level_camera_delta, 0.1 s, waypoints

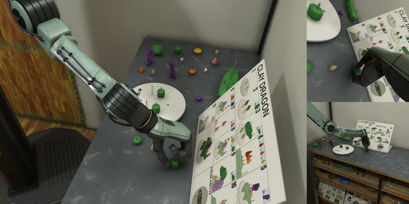R 56 686 470, 12 94 -32, 94 0 34, 12, tips 19 34 149, 21 78 150, 8 52 89, -13 48 79. Base. Camera 715, 0 69 72, 100 1 0

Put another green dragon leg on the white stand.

R501500499501500500488t500502500i500496500m500501499r500500500 B500500500
